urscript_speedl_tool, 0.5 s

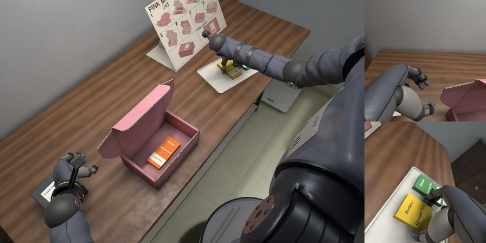R 204 848 868, 0 100 0, 83 0 56, 55, tips 15 10 125, 24 80 125, 6 81 125, -9 40 63, -21 40 57. L -279 677 320, 30 74 60, 89 0 -45, 35, tips 15 -22 124, 24 -72 125, 6 -72 125, -10 -40 66, -22 -39 60. Base. Camera 1648, -1 83 56, 100 2 0

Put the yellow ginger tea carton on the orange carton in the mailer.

speedl(in_tool([-0.006, -0.012, -0.132, 0.00, -0.01, -0.05]), a=5) # right
rq_move(150) # right
set_thumb([0.000, 0.000, 0.000]) # right
set_index([0.000, 0.000, 0.000]) # right
set_middle([0.000, -0.004, -0.001]) # right
set_ring([-0.001, 0.000, -0.008]) # right
set_little([-0.001, 0.002, -0.005]) # right
speedl(in_tool([0.000, 0.000, 0.000, 0.00, 0.00, 0.00]), a=5) # left
rq_move(162) # left
set_thumb([0.000, 0.000, 0.000]) # left
set_index([0.000, 0.000, 0.000]) # left
set_middle([0.000, 0.000, 0.000]) # left
set_ring([0.000, 0.000, 0.000]) # left
set_little([0.000, 0.000, 0.000]) # left
set_base([0.000, 0.000, 0.000])
